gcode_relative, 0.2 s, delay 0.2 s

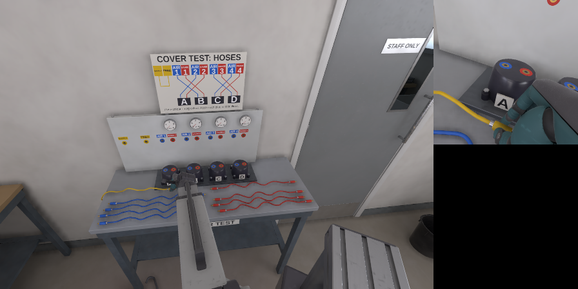R 522 -447 897, 38 20 -90, 51 -86 2, 0, tips 18 43 121, 15 64 123, 6 34 80, -8 29 70, -17 29 64. Base. Head -64 35. Camera -9 90 1696, 35 -74 -58, -90 -43 0

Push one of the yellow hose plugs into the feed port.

G91 G1 X-10.4 Y-5.8 Z6.5
